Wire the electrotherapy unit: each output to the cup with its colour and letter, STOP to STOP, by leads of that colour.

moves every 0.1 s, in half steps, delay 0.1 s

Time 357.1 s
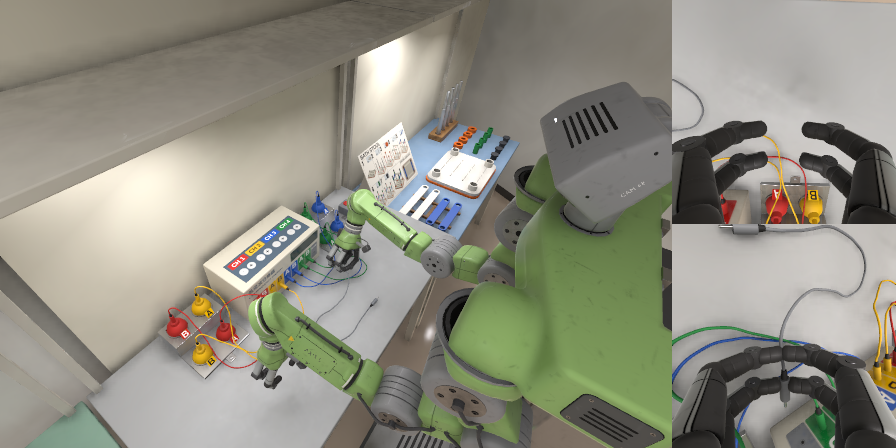C543 R509736443474588461437454437000t518493630i518505630m482511629r482490629e580684414 L471722347500600500443500418033t518525631i518475630m482475630r482525630e537678313

R462504533504476520500
R467502526503488512500
R474500519
R483498512
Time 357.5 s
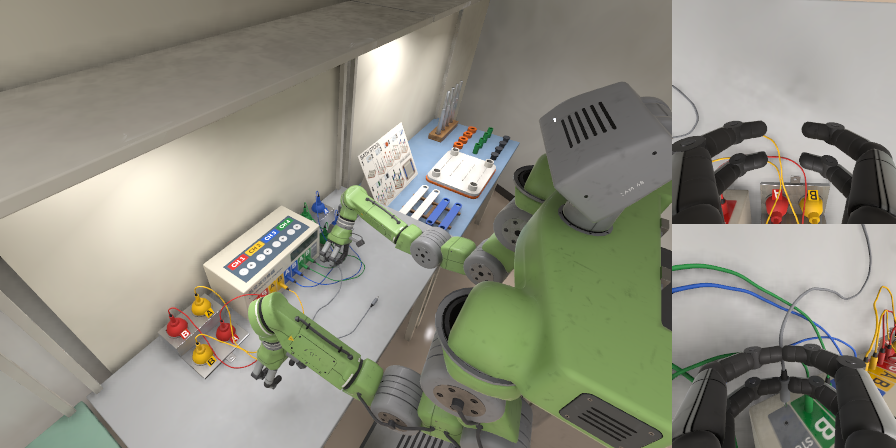C543 R501737449471586459449450430000t518493630i518504630m482511629r482490629e574682420 L471722347500600500443500418033t518525631i518475630m482475630r482525630e537678313

R491498505500500500500
R496498502
R500498500
hold
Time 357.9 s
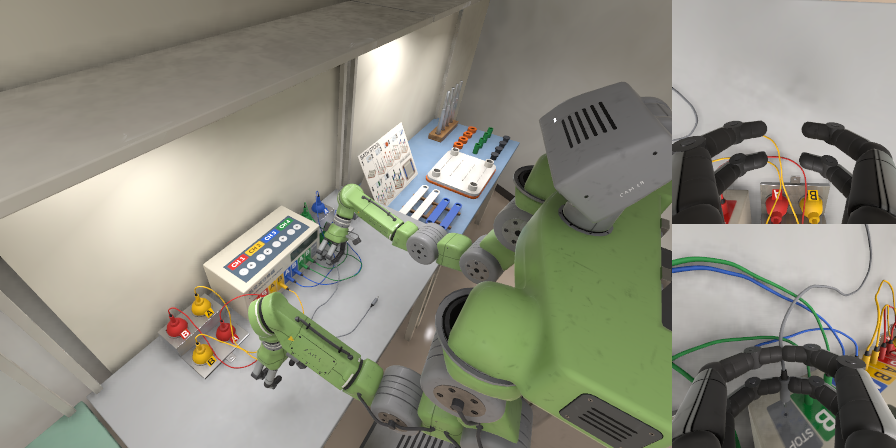C543 R500736450471586459449450430000t518493630i518504630m482511629r482490629e573681422 L471722347500600500443500418033t518525631i518475630m482475630r482525630e537678313

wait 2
R493498505502502500500
R485498510
R483498512
R485498510
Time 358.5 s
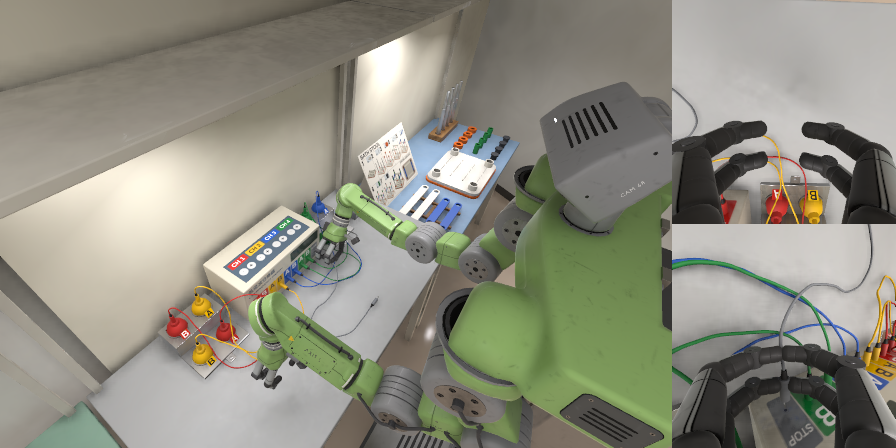C543 R497736451471587460449450430000t518493630i518504630m482511629r482490629e571679423 L471722347500600500443500418033t518525631i518475630m482475630r482525630e537678313

R485498510
R483496512
R485496512
R485496512
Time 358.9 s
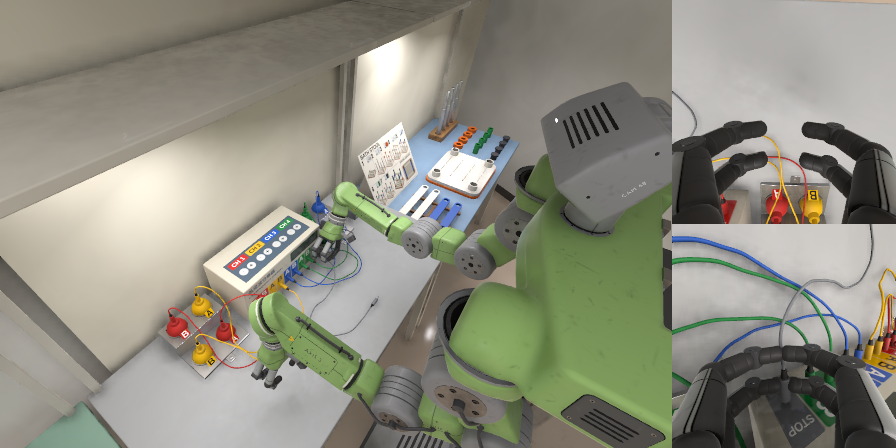C543 R495737453471587459449450430000t518493630i518504630m482511629r482490629e568678425 L471722347500600500442500418033t518525631i518475630m482475630r482525630e537678313

hold
Rr500527479
hold
hold
R498496500
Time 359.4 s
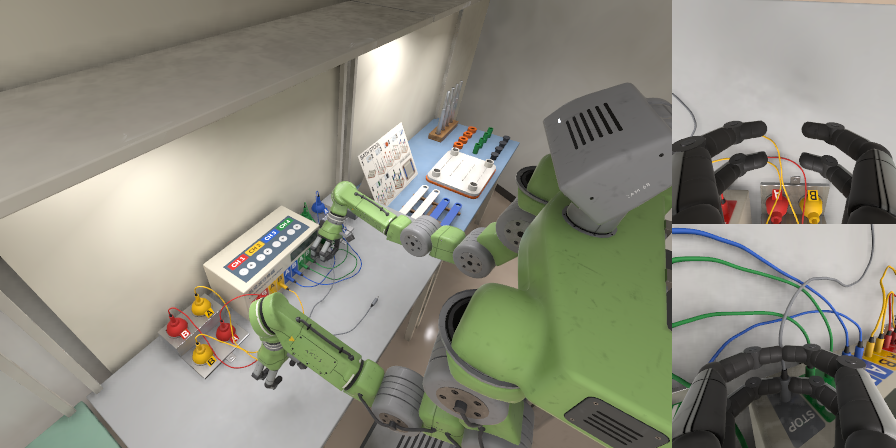C543 R494737454471587460449450430000t518493630i518504630m482511629r482490629e568677426 L471722347500600500442500418033t518525631i518475630m482475630r482525630e537678313

R504496498
R506498497
hold
hold
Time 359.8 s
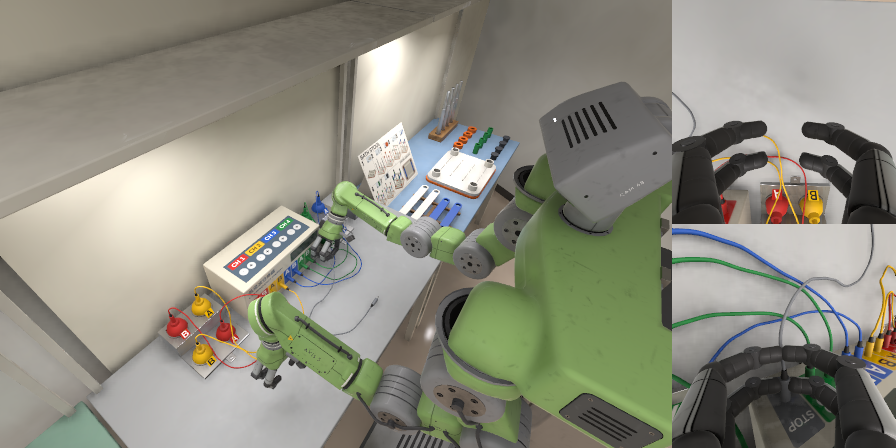C543 R494736454471587460449450430000t518493630i518504630m482511629r482490629e568678425 L470722348500600500443500418033t518525631i518475630m482475630r482525630e537678313

hold
hold
R500498498t501517486i500475479m500476482r500524482
R498498500t501504494i500491491m500489492r500511492
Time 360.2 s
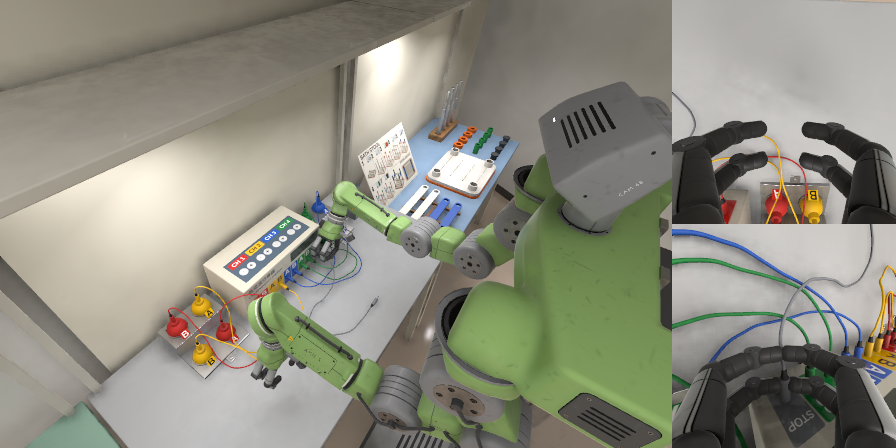C543 R494736454471587460449450430000t518493630i518504630m482511629r482490629e568677425 L470722347500600500443500418033t518525631i518475630m482475630r482525630e537678313

Rt500489499i500512499m500507500r500493500
R500498500t500482502i500520501m500514502r500486502
Rt500481503i500522501m500516502r500484502
R504494500t500489503i500514502m500512502
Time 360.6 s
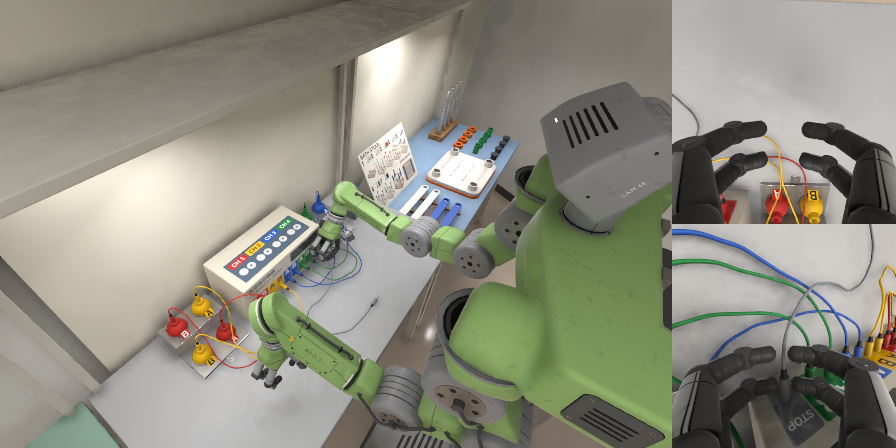C543 R494736454471587460449450430019t518481631i518516630m482518630r482483630e568677425 L471722347500600500443500418033t518525631i518475630m482475630r482525630e537678313

R516480502t500497500i500505500m500504500r500495500
R529464503502502500500t500501499e515506494 Le498498500
R540456493499510494500r500501500
R548456482498520486500t500501499m500499500
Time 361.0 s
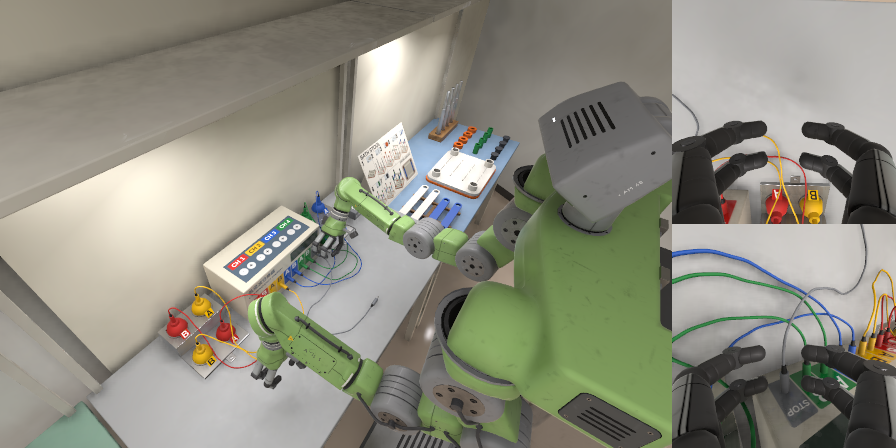C543 R499730454471587461446451432034t518475631i518525630m482525630r482475631e572678423 L471722347500600500443500418033t518525631i518475630m482475630r482525630e537678313

R551466470498530480500
R549478456497538474500
R552490442496550466500
R554496429498560462500
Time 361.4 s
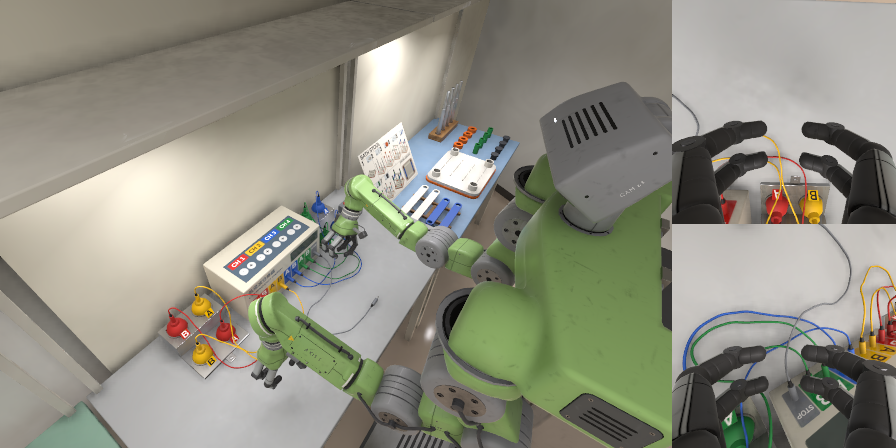C543 R509725447475591467425460447033t518475631i518525630m482525630r482475631e578679416 L471722347500600500443500418033t518525631i518475630m482475630r482525630e537678313

R554504423501568460500
R549510422506572461500e541500437
R548512424508572465500e543504441
R550514426510572469500
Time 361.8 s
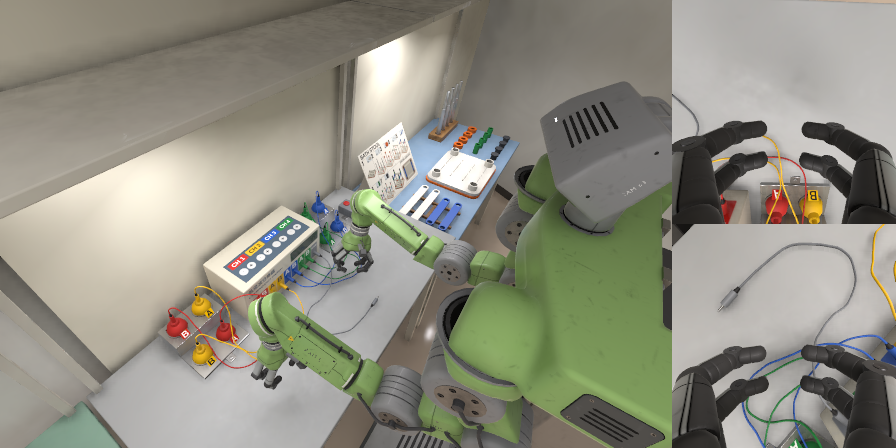C543 R520726432488597479401486492033t518475631i518525630m482525630r482475631e588679402 L471722347500600500443500418033t518525631i518475630m482475630r482525630e537678313

R552520426515570474500
R552526426516568480500e561506451
R550532430516558486500e560516461
R545538440513544490500e555518471 Le498500500
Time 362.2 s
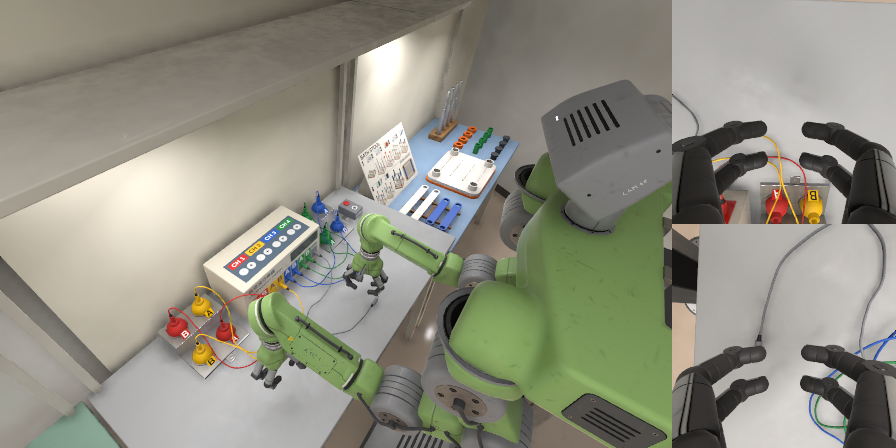C543 R532732415498600496411500546033t518475631i518525630m482525630r482475631e604680388 L471722347500600500443500418033t518525631i518475630m482475630r482525630e537678313

R530538464507526495500
R514534484504512498500
R505524495
R504514498
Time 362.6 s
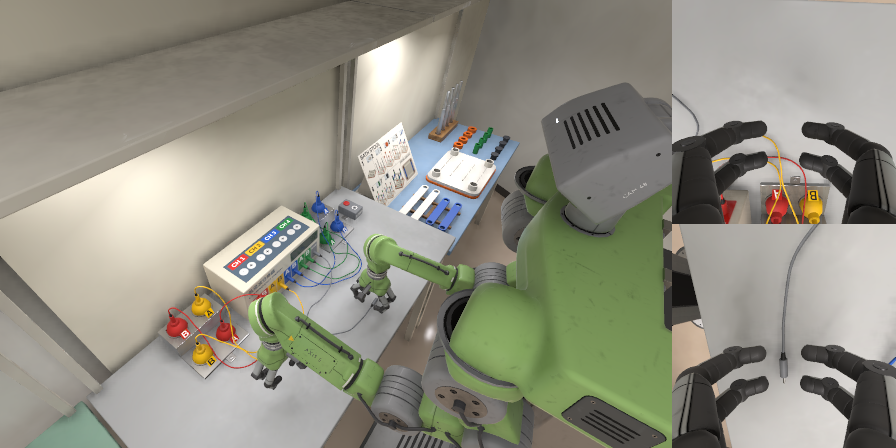C543 R536739410501600501417500556033t518475631i518525630m482525630r482475631e609683386 L471722347500600500443500418033t518525631i518475630m482475630r482525630e537677313

R502506498
hold
hold
hold
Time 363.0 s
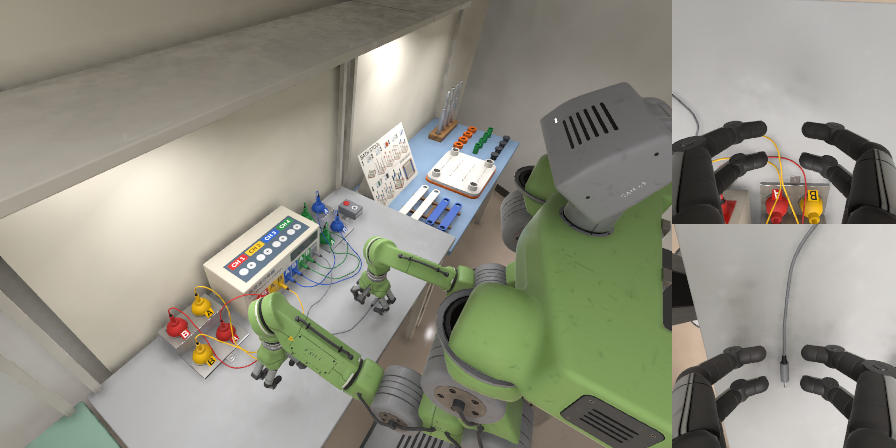C543 R536740410500600500417500556033t518475631i518525630m482525630r482475631e609683386 L470722347500600500443500418033t518525631i518475630m482475630r482525630e537677313

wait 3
R502500500
hold
hold
R502520502t500502500i500498500m500497500r500503500
R502538502t500504500i500495500m500495500r500505500
R504538502t500504500r500505500
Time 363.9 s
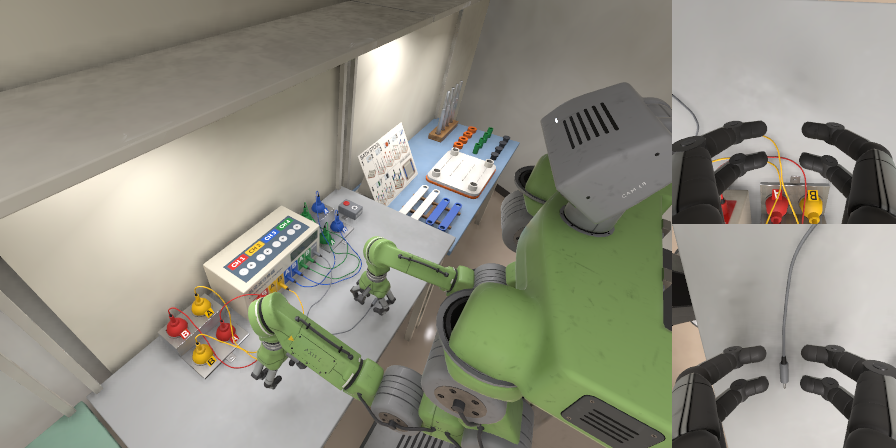C543 R536742410501600500417500556033t518476631i518525630m482524630r482476631e609684386 L471722347500600500443500418033t518525631i518475630m482475630r482525630e537677313

R502526500500500502500t500504500i500495500m500495500r500505500
R502514500i500495500m500495500r500505500
Rt500502500i500496500m500495500r500505500
Rt500502500i500496500m500495500r500505500
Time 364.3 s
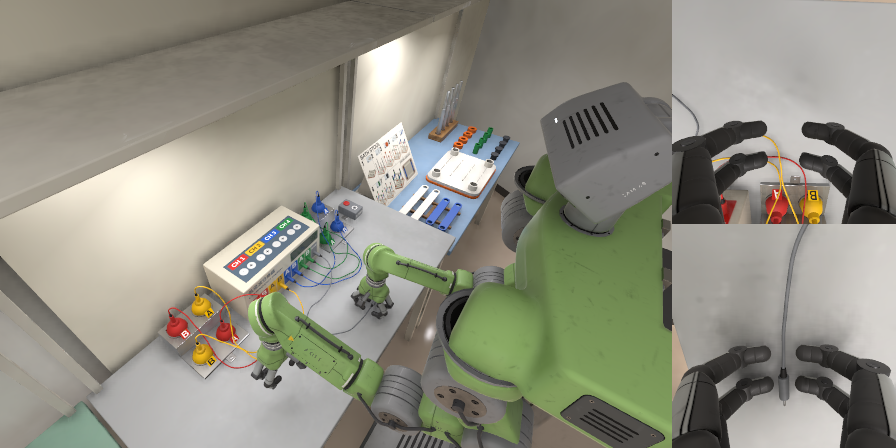C543 R536748410500600500417500556021t518481630i518518630m482518630r482482630e609686386 L471722347500600500443500418033t518525631i518475630m482475630r482525630e537677313

Rt500503500i500496500m500495500r500505500
Rt500503501i500496501m500496501r500504501
Rt500504501i500496501m500496501r500504501
Rt500504501i500496501m500498501r500499501
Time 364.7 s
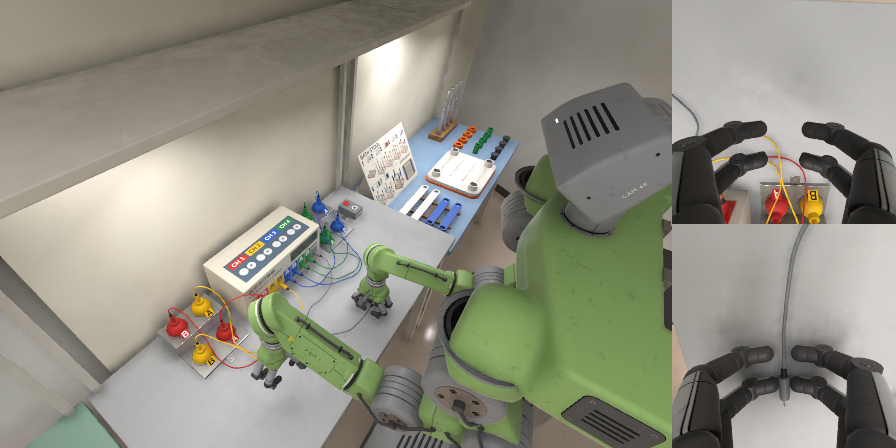C543 R536748410500600500417500556015t518483630i518514630m482513630r482487630e609686386 L471722347500600500443500418033t518525631i518475630m482475630r482525630e537677313

Rt500504500i500495500m500501500r500499500
Rt500504500i500495500
Rt500504500i500495500
Rt500504500i500495500
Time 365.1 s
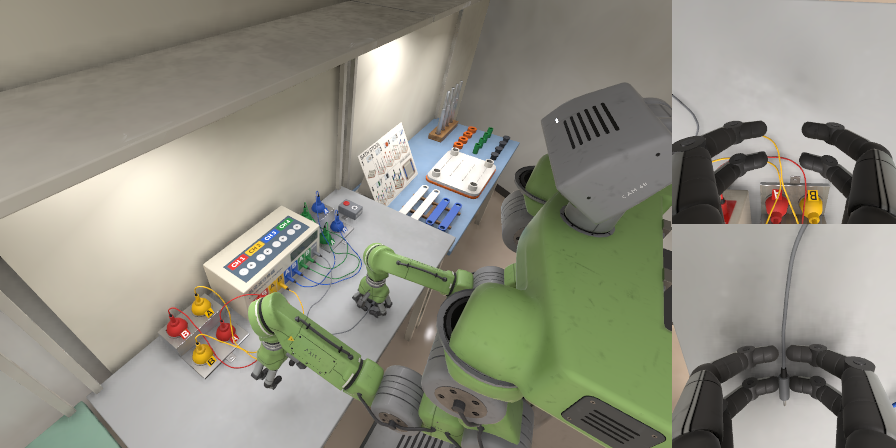C543 R536748410500600500417500556005t518488630i518509630m482513630r482487630e609686386 L471722347500600500443500418033t518525631i518475630m482475630r482525630e537677313

Rt500504500i500495500
Rt500504500i500495500
Ri500495500
Rt500500499i500499500m500499500r500501500
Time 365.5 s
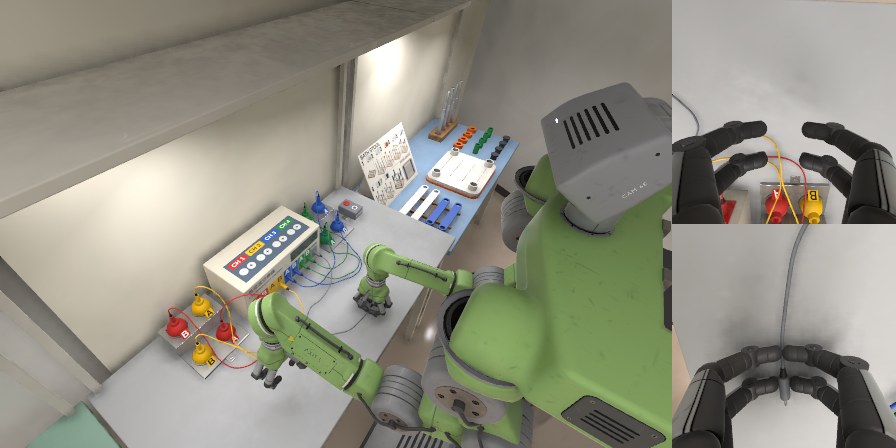C543 R536747410500600500417500556000t518492631i518506631m482513630r482486630e609686386 L471722347500600500443500418033t518525631i518475630m482475630r482525630e537677313

Rt500503497i500494496m500494497r500506497
Rt500511492i500482487m500482489r500518489
Rt500518487i500474478m500474481r500526481
R504496498t500519485i500472475m500473478r500528478
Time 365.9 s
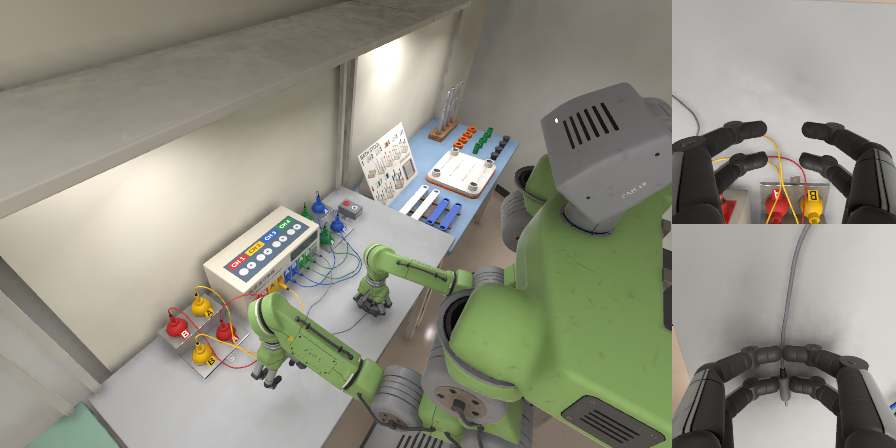C543 R536748410500600500417500556000t518492630i518506630m482511629r482488629e609686386 L470722347500600500443500418033t518525631i518475630m482475630r482525630e537677313

R504476500m500474480r500527479
R501452512t500519485i500471475r500527480
R499430542
R495424575
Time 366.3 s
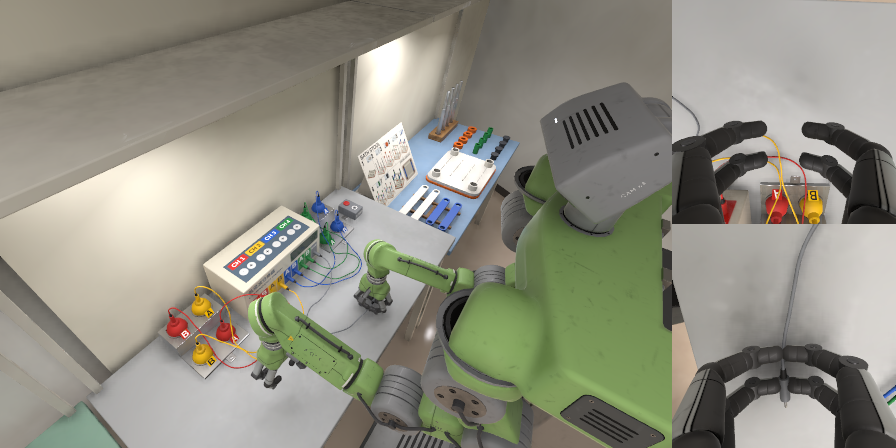C543 R536743411500600500417500556000t518493630i518506630m482510628r482490629e609684386 L471722347500600500443500418033t518525631i518475630m482475630r482525630e537677313

R494440605m500473480
R494460620498502502500
R492472622493510509500
R491478614488520519500
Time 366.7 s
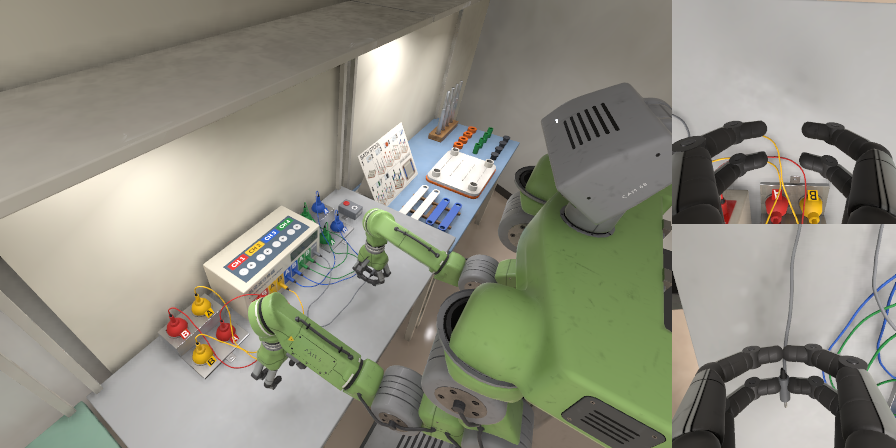C543 R535730432499600499418500557000t518493630i518506630m482510628r482489629e600680392 L470722347500600500443500418033t518525631i518475630m482475630r482525630e537677313

R494480601484532532500
R494480591481538542500
R494478591480542551500
R495478593481546559500
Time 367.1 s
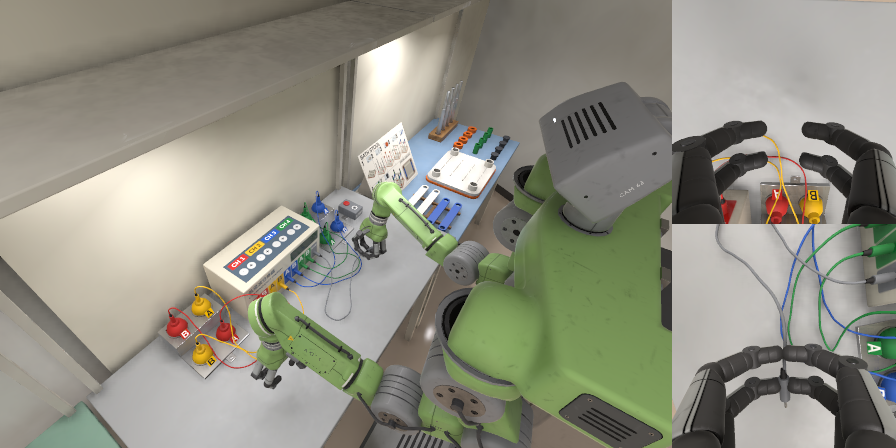C543 R532725457472595488435491576000t518493630i518506630m482510628r482489629e596678405 L471722347500600500443500418033t518525631i518475630m482475630r482525630e537677313

R495480595485546564500
R497480597490548568500
R499478597496550569500
R499478597498550571500
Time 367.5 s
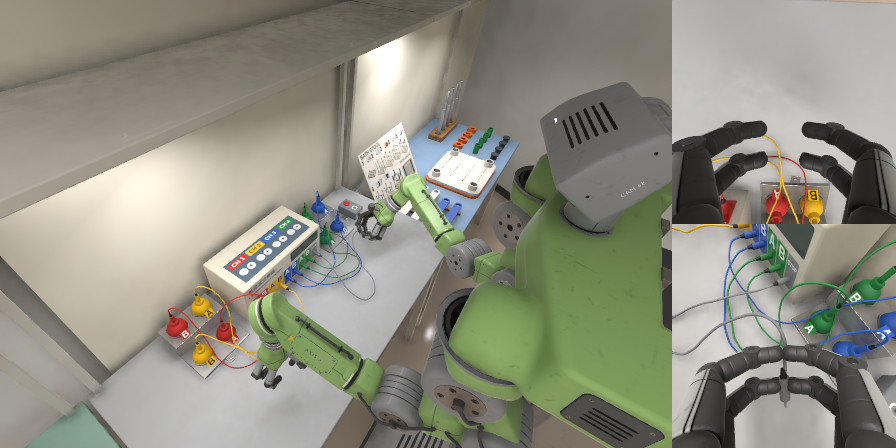C543 R530721475434575492467480592000t518493630i518506630m482510628r482489629e600682409 L471722347500600500443500418033t518525631i518475630m482475630r482525630e537677313

R499480599500550570500
R500482605500552568500
R501482611499554563500
R501484615497552557500
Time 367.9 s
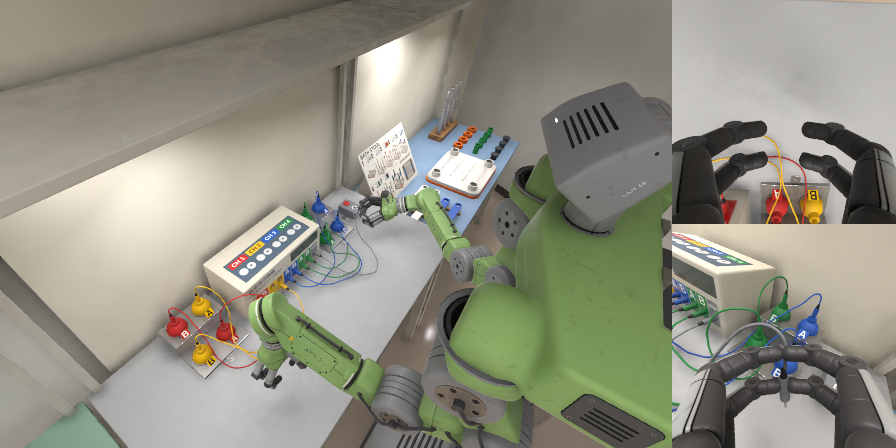C543 R529715498408533521513476596000t518493630i518506630m482510628r482489629e604689410 L471722347500600500443500418033t518525631i518475630m482475630r482525630e537677313

R499490609491548547500
R491500596488540538500
R482522571487530526500
R479540545488522518500
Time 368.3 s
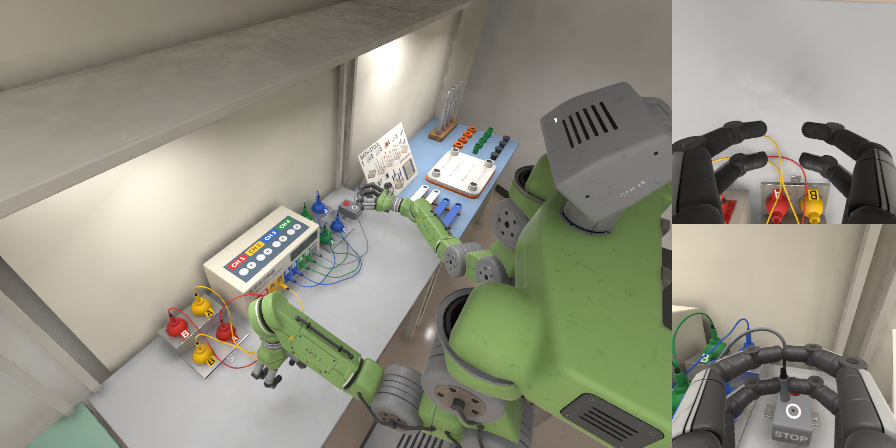C543 R528712522413503550549493587000t518493630i518506630m482510628r482489629e601692418 L471722348500600500443500418033t518525631i518475630m482475630r482525630e537677313

R486542518
R494534501
R498524496
R498514496
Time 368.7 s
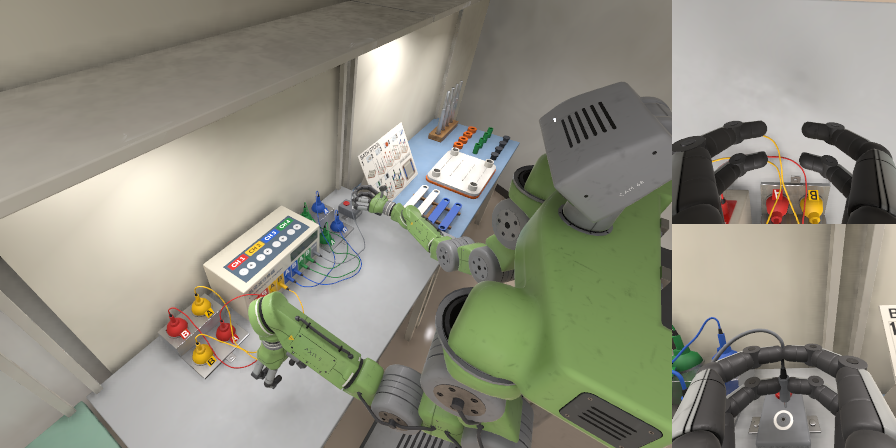C543 R526720529418500558558501582000t518493630i518506630m482510628r482489629e598694424 L471722348500600500443500418033t518525631i518475630m482475630r482525630e537677313

R500504496500502500500
hold
R500498498
hold
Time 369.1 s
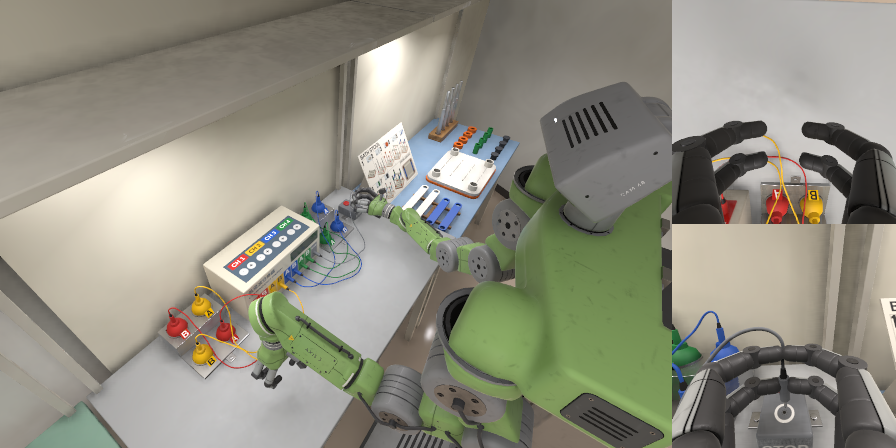C543 R525721529419500558558501581000t518493630i518506630m482510628r482489629e598694423 L471722348500600500443500418033t518525631i518475630m482475630r482525630e537677313

hold
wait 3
R500496496
hold
hold
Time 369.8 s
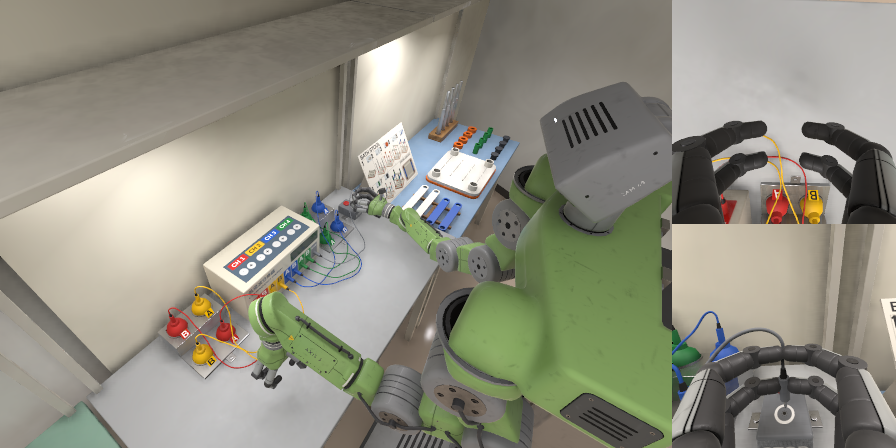C543 R525721529419500558558501581000t518493630i518506630m482510628r482489629e598694423 L471722348500600500443500418033t518525631i518475630m482475630r482525630e537677313

R502502498498498502500
R500508496496498502500
R500512496
R500512498
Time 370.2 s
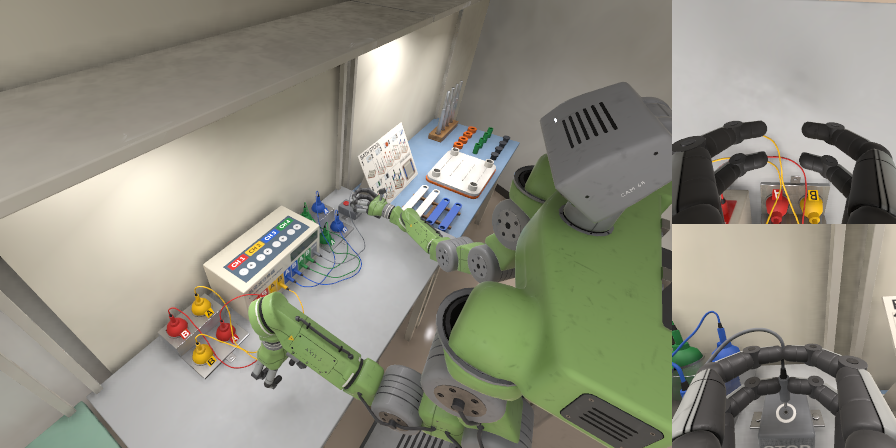C543 R525723529418500558558503582000t518493630i518506630m482510628r482489629e597694424 L471722348500600500443500418033t518525631i518475630m482475630r482525630e537677313

R502512498
R502514498
R502526498
R502534498
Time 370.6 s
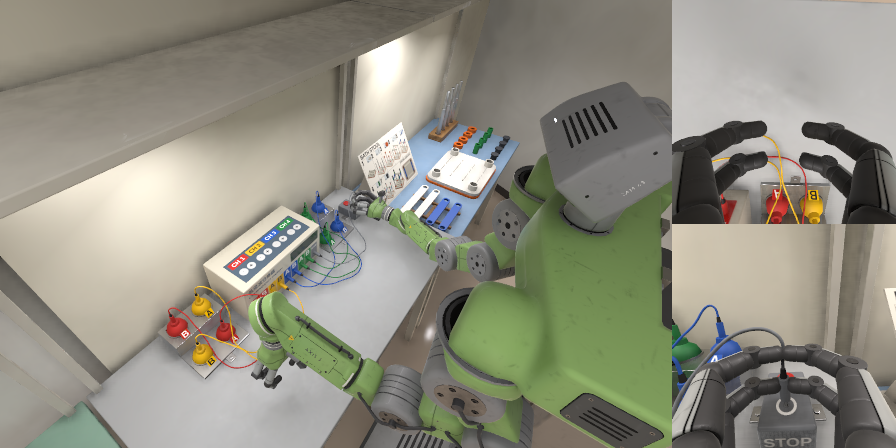C543 R525725529418500558558503582000t518493630i518506630m482510629r482490629e597694425 L471722347500600500443500418033t518525631i518475630m482475630r482525630e537677313

R502534496
R502532496
R502532496
Rt500519485
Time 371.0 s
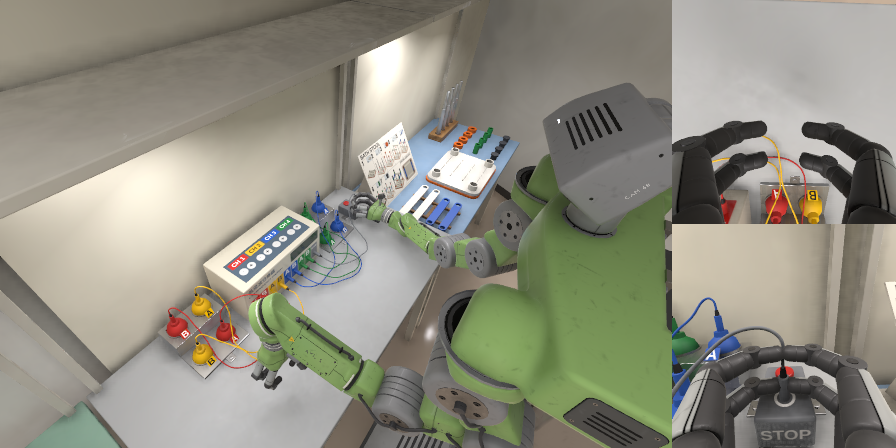C543 R525728529418498558558502582000t518493630i518506631m482510628r482489629e596693428 L471722347500600500443500418033t518525631i518475630m482475630r482525630e537677313

hold
hold
R501512494i500470474
R501496494
